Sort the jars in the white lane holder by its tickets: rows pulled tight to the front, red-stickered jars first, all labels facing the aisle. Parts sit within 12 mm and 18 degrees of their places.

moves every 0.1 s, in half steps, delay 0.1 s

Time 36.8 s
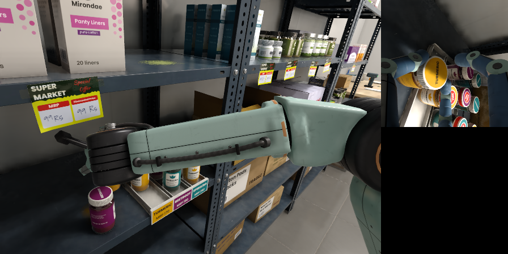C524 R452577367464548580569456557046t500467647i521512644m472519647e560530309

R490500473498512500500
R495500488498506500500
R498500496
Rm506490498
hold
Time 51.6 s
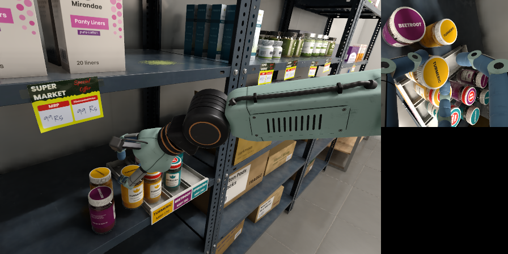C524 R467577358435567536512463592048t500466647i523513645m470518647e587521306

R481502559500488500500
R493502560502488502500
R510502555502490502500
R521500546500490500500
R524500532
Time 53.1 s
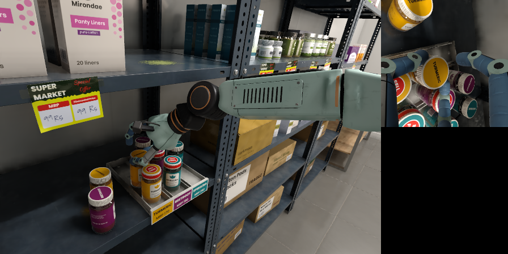C524 R469579377431568525498463593048t500466647i523513645m470518647e581522310

R507512492
R511506489
R515504485
R517504483
R513508487
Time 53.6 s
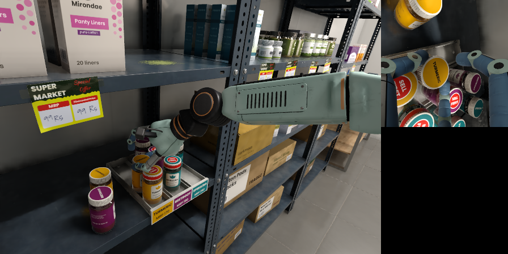C524 R472582374431567525498463593048t500466647i523513645m470518647e584521308

R507510492
R502508498
hold
hold
hold
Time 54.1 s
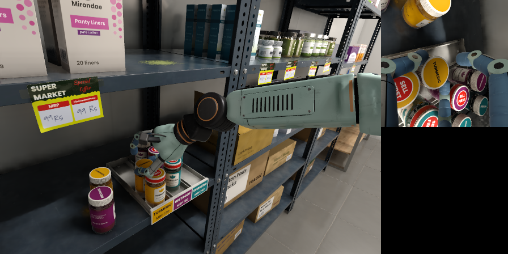C524 R473583373431568525498463593048t500466647i523513645m470518647e585521308

Rt500505499m504494499
R500498500t500502500m501498500
Rt500499500i501501500m499500500
R500496500t500497500i503502500m497501500
R498486502500496502500t500495499i505503500m496502499
R494476504502492504500t500491499i511506501m493504499
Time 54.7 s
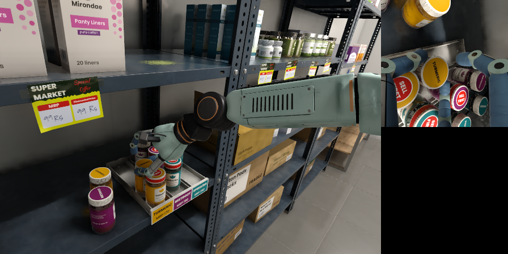C524 R473582373431567525498463593053t500464647i525514645m467519647e585521308

R490472505503484508500t500494500i510506502m496503500
R484470505503476514500i508505501m498501500
R478480498503472518500
R477494490503468518500i502501500
R477504486503466518500
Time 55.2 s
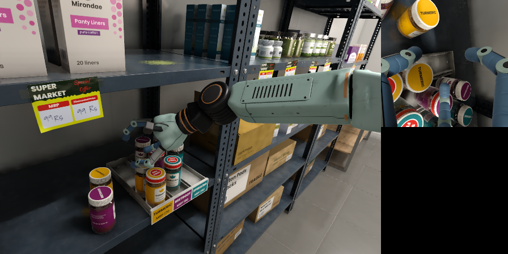C524 R469576373421560514486460591069t500457647i535521646m463522646e584522309

R475508484501466516500
R475510484501466514500
R473510484499464510500
R471508482499462508500
R469508482500464506500
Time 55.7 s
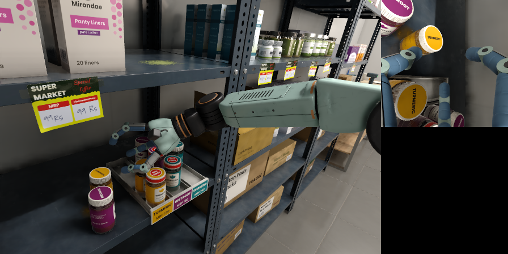C524 R462577368414549487463456582069t500457647i536521646m463521646e576526317

R469504482500464502500
R467502483500462500500
R467498483500464498500
R467496483500464496500
R473496484502470496500
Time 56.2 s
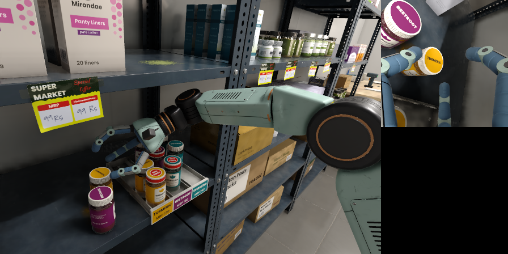C524 R454578363423548458438456565069t500457647i536521646m463521646e564535329

R481496488502478496500
R490496493
hold
hold
hold
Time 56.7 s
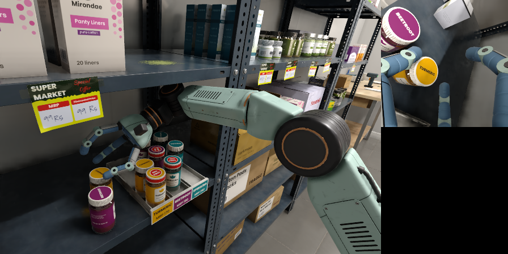C524 R450577360432550447427457553069t500457647i536521646m463521646e556543334

R496512500
R492522499500498500500
R494526500
R498524500
R500516500
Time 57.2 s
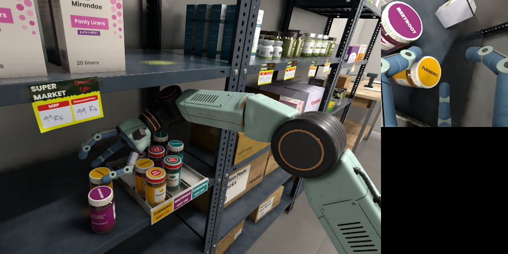C524 R449582360432550446427457552069t500457647i536521646m463521646e555544335

R500506500
hold
hold
Rt500506500i495497500m505497500
R500502500t500512500i490494500m510494500
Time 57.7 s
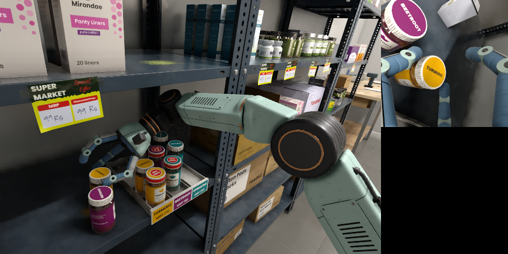C524 R449583360432550446427457552068t500458647i535521646m464521646e555544335

Rt500512500m510494500
R500500500500502500500t500512500i490494500m510494500
R502492502500506500500t500502499i499500500m502498499
R506484504500512500500t500504498i497498499m506494497
R510484507500522500500i498499498m507493496
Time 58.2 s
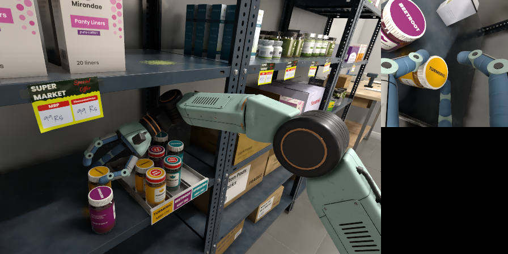C524 R449582360431550449428457555050t500466647i525515646m469519647e556543334

R511488509500532500500t500508498i495497498m509492497
R513492511500538500500m508493498
R513494513500538500500m507493498
R513494513500538500500
R513494513502538500500
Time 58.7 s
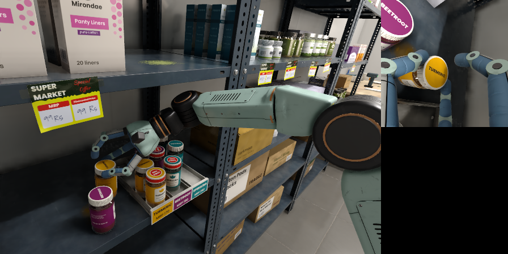C524 R452580364418550472449457574046t500467647i521512644m471519646e566533325

R513492513502538500500
R511490515500540500500m506491498
R509486517500540500500
R509484517500538500500
R507480519500538498500
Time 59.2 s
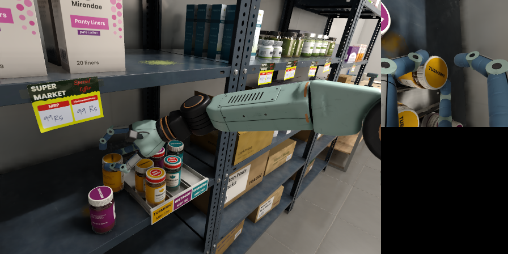C524 R455577369413549507482457588046t500467647i521512644m470519647e576525314

R504478520500538496500
R501480518500534496500
R501482516500530498500
R501486514500528500500
R501490512500524500500
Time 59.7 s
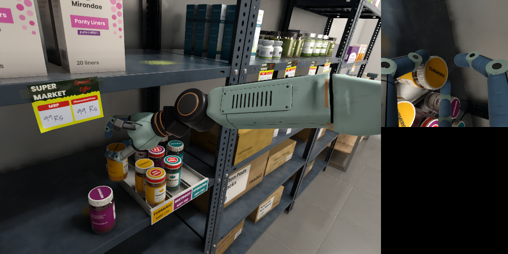C524 R456572375421551533509457590046t500467647i521512644m470519647e579523311

R501494510498522500500
R501496510498522500500
R503498510500524500500
R503502510500528500500
R507506513500532500500
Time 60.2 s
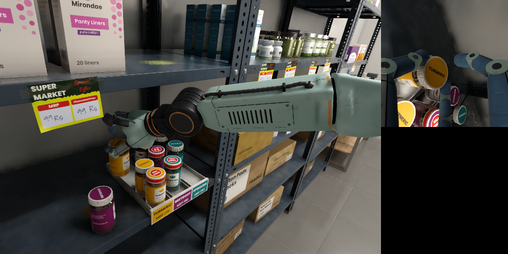C524 R457571378430552549528457586046t500467647i521512644m470519647e578523311

R509506515502536502500
R513510515502538502500
R515512515502538502500
R519516514502538500500m507490497
R519516510502538500500
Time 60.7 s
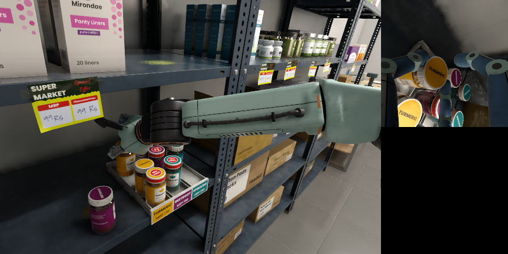C524 R461574383450550571556457571046t500467647i521512644m470519647e573525311

R517514507502530500500
R514512505500522500500
R510508503500514500500
R506506500500508500500
hold
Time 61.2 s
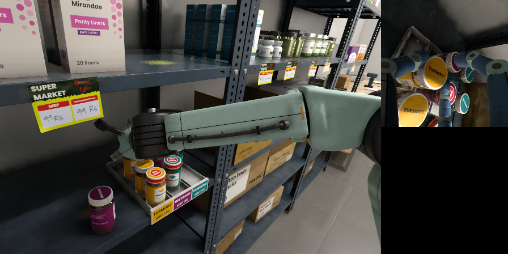C524 R465577384464550579569457559046t500467647i521512644m470518647e568527311

R502500500
hold
hold
R500504500496500498500
R500510502494500498500
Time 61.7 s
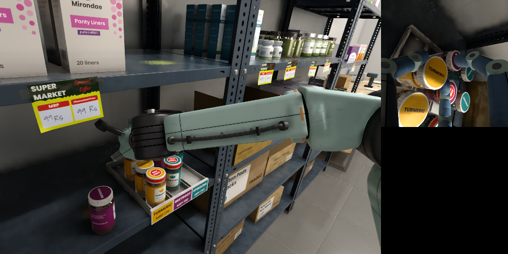C524 R465577384465551578569457559046t500467647i521512644m470518647e568527311

R500514502
R500516500
R502514496
R504514496
R504512496
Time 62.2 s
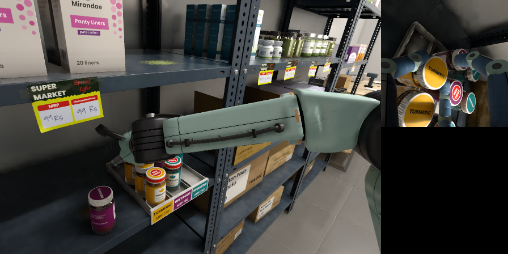C524 R465581384465552578568458559046t500467647i521512644m470518647e568527312

R502508496
hold
hold
R500502500
hold
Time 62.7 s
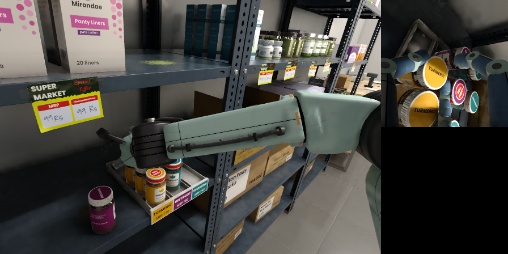C524 R466583383465552578568457559046t500467647i521512644m470518647e568527312

Rt500506498m505493498
R500500500t500502500m502497500
R500498500t500499500i501501500m499500500
Rt500496500i503502500m497501500
R500496500t500495500i505503501m496502500
R502486500500502500500t500490499i513507501m491504499
R506474502502506500500t500494500i512507502m494502500
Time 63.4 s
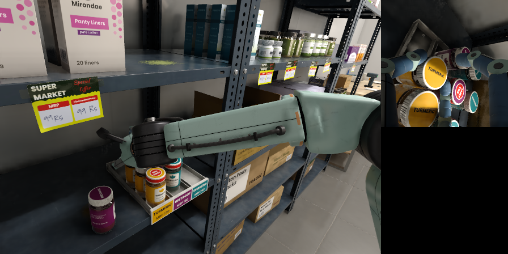C524 R466582383465552578568458559054t500462647i524514645m467520647e568527311

R515462507504514502500i510506502m498500500
R525456512504520502500i506503501m501499500
R537466521504526500500
R546482530506530500500
R551500538508534501500
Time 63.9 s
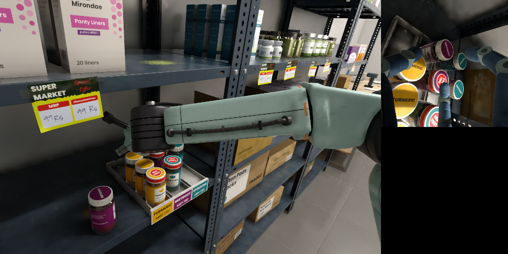C524 R472573386476550583577457547069t500457647i536521647m463521647e569526311

R557510543506538500500
R553514540504538500500
R545514536504538500500
R538514531502538498500
R528512526500538498500
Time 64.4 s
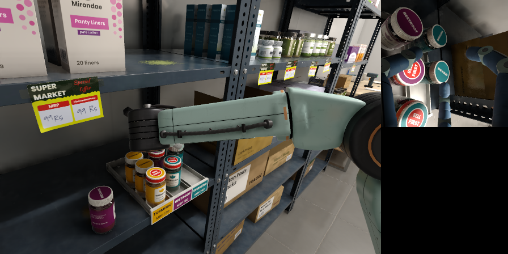C524 R488575398509546589589456514069t500457647i537521646m463521647e562530315

R522508522500538500500
R517506517498538502500
R513504515496538502500
R509502513496536500500
R505500510496532502500
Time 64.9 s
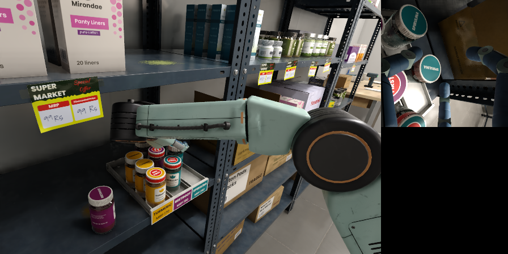C524 R494577402539548579588456483069t500457647i537521646m463521647e548541320

R503500508498526502500
R504500504498514500500
hold
hold
hold
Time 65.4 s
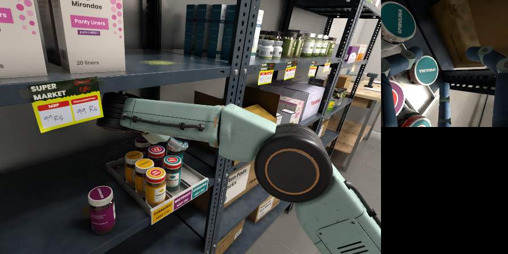C524 R495577403550550571585456471069t500457647i537521646m463521647e543546323

R500512504502500500500
R504522506
R504524504
R502520502
R500512500
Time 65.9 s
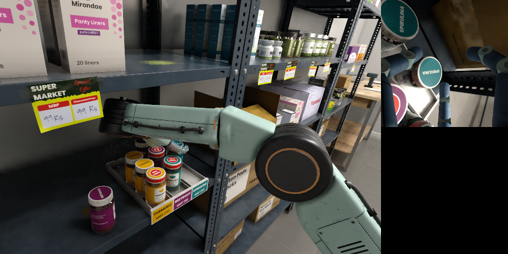C524 R496581404550550571585457471069t500457647i537521646m463521647e543546323

hold
hold
hold
R500502500t500512500i490494500m510494500
hold
R500502500t500513500i490494500m511494500
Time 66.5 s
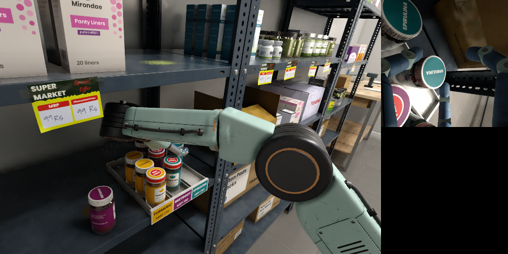C524 R496582404550550571585457471066t500459647i535520647m465520647e543546323

R500500500t500502499i496498500m502499499
R504490494500494500500t500504498i498499499m505495498
R511480489500486500500t500505497i497498498m508493496
R522478480500474500500t500506498m507493497
R528484472500466502500t500508499i496498499m508493498
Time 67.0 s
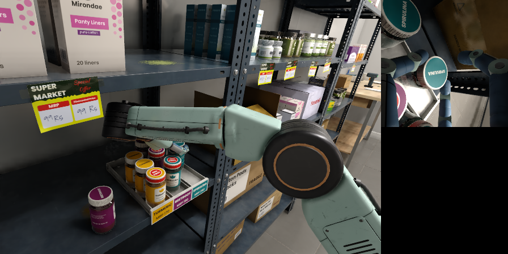C524 R497580403544549575587457477049t500466646i525514645m471519646e551539320

R533488466500462502500
R533490466498462500500t500508498
R531488468498462500500
R529486468498462500500m507491498
R527484464498462500500
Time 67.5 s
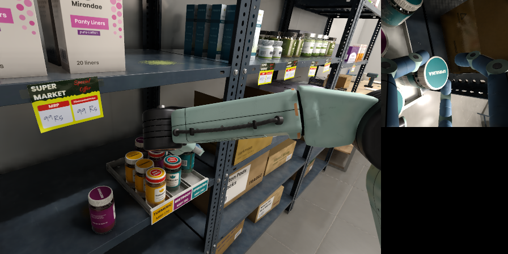C524 R504577395518549585590457506046t500467647i522513645m471520647e571526312

R523482464498462500500
R519480463498462500500
R515478463500462500500
R509478461500462500500
R505478460498462500500
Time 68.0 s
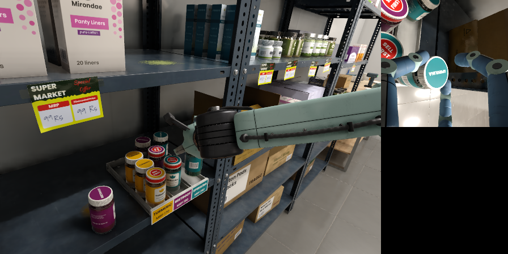C524 R509572384483549585580456541046t500467647i522512645m471519647e600519301

R503480462498462502500
R499480462500462502500
R495480461500462500500
R491482461498462498500
R489484463498462500500m507490497
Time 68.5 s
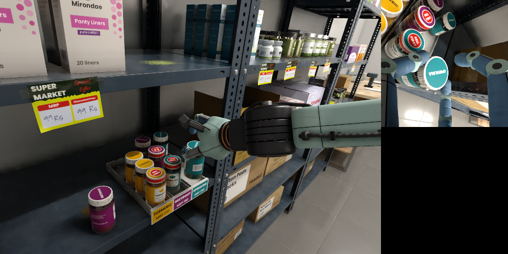C524 R508566373454550574561457567046t500467647i522512645m471519647e616519294

R487486465498462500500
R486490469498462500500
R486492471498466500500
R486494477500470500500
R487498481500474498500
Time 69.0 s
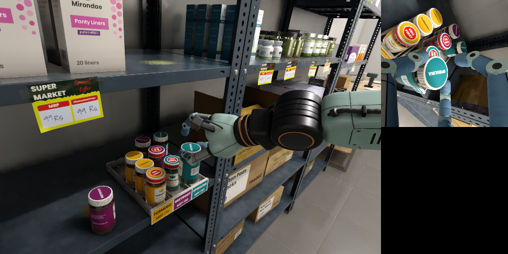C524 R503563364433551554535458584046t500467647i522512645m470519647e620520286

R487500481500476498500
R487502481500476500500
R487504481500476500500
R484506479500472500500
R478510476500466500500
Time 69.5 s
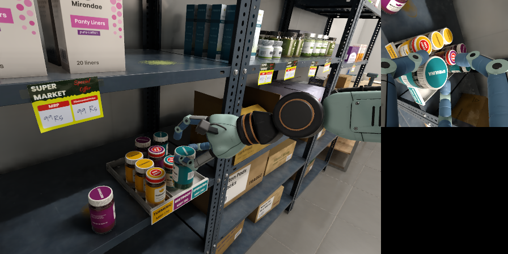C524 R500564359424551539517457589046t500467647i522513645m470519647e617519284

R474512474500462502500
R472514474500462502500
R470516476500462502500
R467520479500460502500
R465522483500460502500
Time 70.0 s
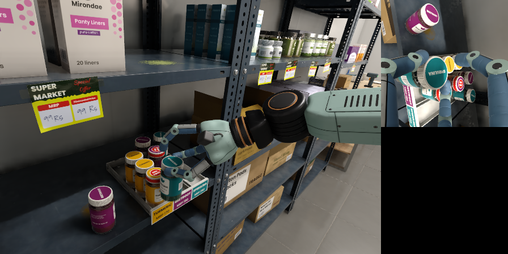C524 R493567351414550512487457589046t500467647i522513645m470519647e608518286

R465522487500462500500
R461522489500460500500
R460522495500460500500
R462522501500462502500
R461520505500462502500
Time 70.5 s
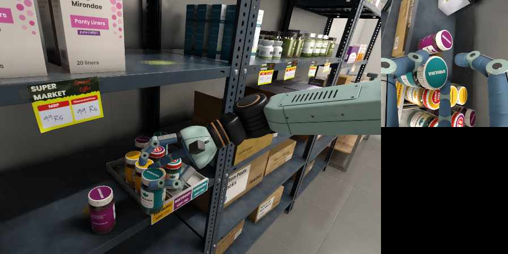C524 R481574347417550477453457577046t500467647i522513645m470519647e590520303

R461516507498462502500
R461512511498462502500
R463508515500462502500
R471506516500466500500
R479502514500474500500
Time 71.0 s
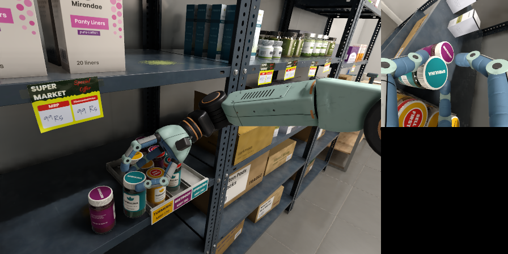C524 R472577349430549448429457556046t500467647i522513645m470519647e572529322

R489500507500486500500
hold
hold
hold
R491500507502490500500
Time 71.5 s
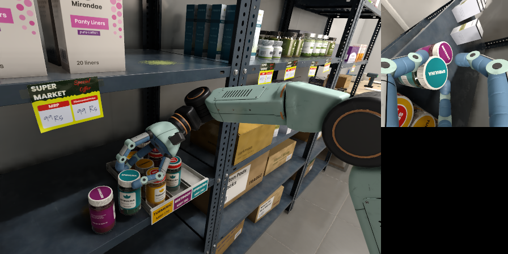C524 R470577350435549442424457549046t500467647i522513645m470519647e569531325

R483500513504480498500
R483508511502482498500
R492514505500490500500
R498514502
R500516500500498500500
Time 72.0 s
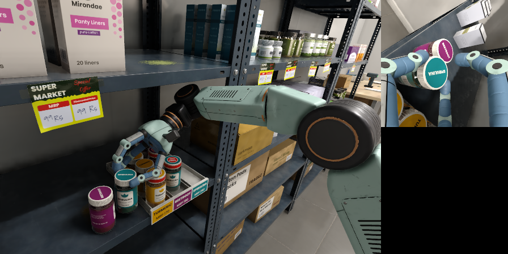C524 R467579352443551436418457539046t500467647i522513645m470519647e563537331

R500516500
R500514500
R500510500
R500508500
hold
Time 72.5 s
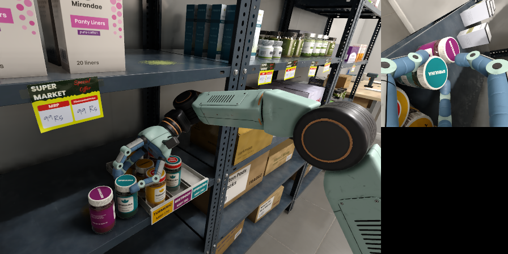C524 R467583352443551435418457538046t500467647i522513645m470519647e562538331

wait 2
Rt500503500m503495499
R500498500t500501500m501500500
Rt500498500i502501500m498501500
R500496500t500496499i504502500m496502500
R498486502500504502500t500490499i512507501m492504499
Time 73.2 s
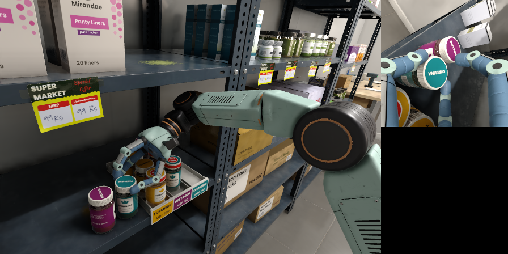C524 R467583352443551435418457538051t500464647i523513645m468520647e562538331

R496476504498510502500i512507501m493503499
R494468506494520506500t500496500i510506501m497501499
R491468507493530508500i506504501
R495476508496536506500m501499500
R502486506496538504500
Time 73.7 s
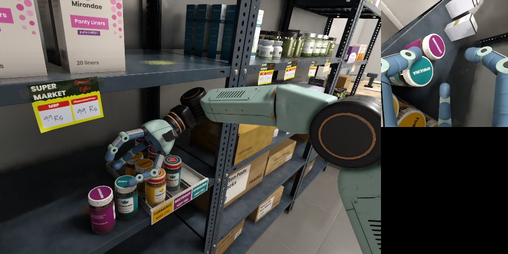C524 R465576354428545447430455556069t500458646i536521646m463522646e569532326

R508494507498538502500
R511498509502538500500i501500500m500499500
R513500509502540496500
R515500509502538494500
R515498513503538492500
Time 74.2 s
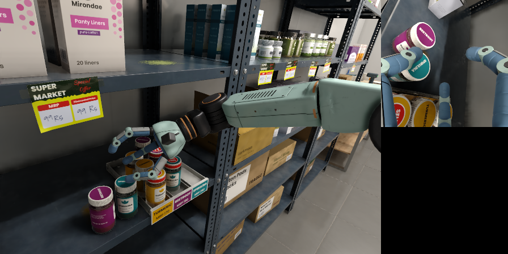C524 R468575357414546476454456577069t500458646i537521646m463521646e580524313

R517498513503538490500
R517498513503536490500
R517498513501536490500
R515498513499536488500
R517498515499538488500
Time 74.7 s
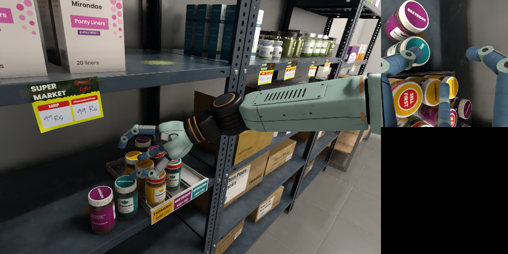C524 R472575362416554506480458589069t500458646i537521646m463521646e589520304

R517496515499536490500
R515498513499536490500
R515498513499534492500
R513498513498532494500
R515500513496532494500
